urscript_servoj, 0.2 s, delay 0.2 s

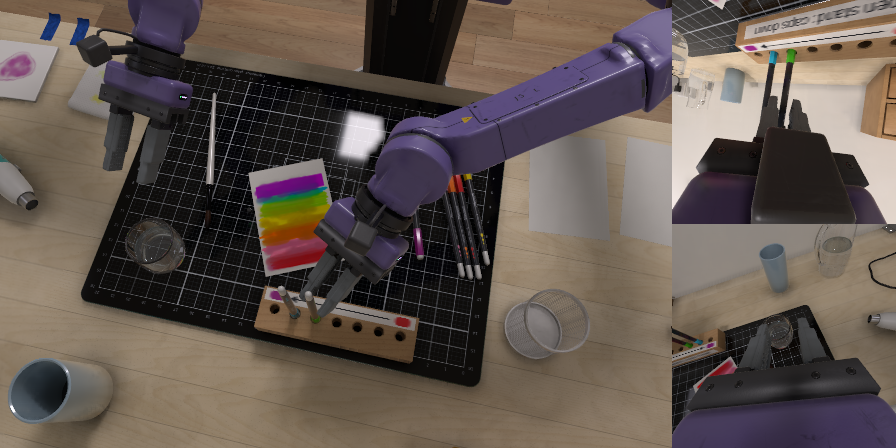R joints 161 40 13 127 -122 -46 -60, 579 -291 933, 84 -12 -53, -14 -99 0, 39. L joints 109 21 66 86 -104 -41 -111, 679 -15 894, 70 -38 -60, 47 88 0, 19. Torso joints 600. Base. Camera 791 46 1499, -33 -10 -94, -24 97 -2
servoj([2.8163, 0.7009, 0.2282, 2.2085, -2.1349, -0.8047, -1.0554]) # right
rq_move(148) # right
servoj([1.9035, 0.3733, 1.1531, 1.5016, -1.8197, -0.7091, -1.9459]) # left
rq_move(202) # left
set_torso([0.600])
set_base([0.000, 0.000, 0.0000])

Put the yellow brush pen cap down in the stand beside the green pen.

servoj([2.8170, 0.7020, 0.2278, 2.2094, -2.1357, -0.8049, -1.0548]) # right
servoj([1.9812, 0.4761, 1.1284, 1.6867, -1.7480, -0.8041, -1.8218]) # left
